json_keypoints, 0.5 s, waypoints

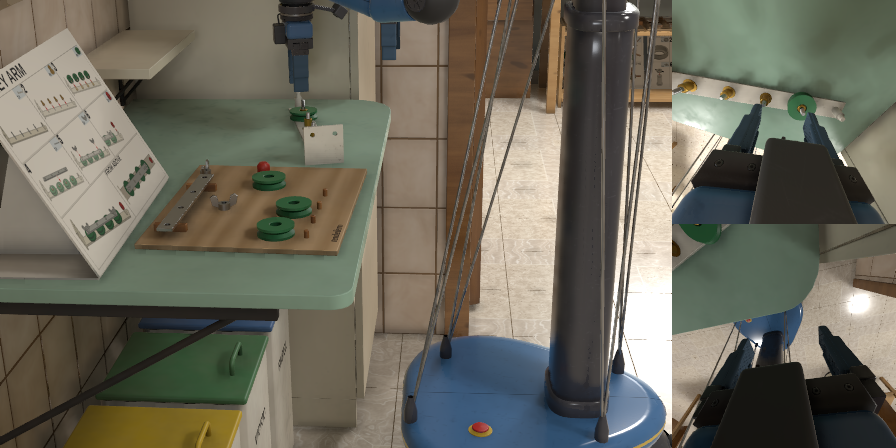R 271 -178 130, 0 0 -100, -4 -100 0, 94. L 447 -49 94, 0 0 -100, 25 -97 0, 61. Base. Camera 176 1997 597, 9 -93 -36, -100 -9 -2
{"right": {"points": [271.6, -177.8, 250.3, 273.5, -120.6, 130.4, 269.0, -234.5, 130.2]}, "left": {"points": [446.9, -48.3, 214.0, 457.5, -87.8, 94.1, 437.4, -9.2, 93.8]}, "base": [0.0, 0.0, 0.000]}

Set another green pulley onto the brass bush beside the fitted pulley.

{"right": {"points": [271.9, -176.9, 250.5, 273.7, -119.8, 130.5, 269.3, -233.7, 130.4]}, "left": {"points": [451.3, 131.9, 216.0, 461.7, 90.1, 95.9, 440.0, 174.5, 96.2]}}
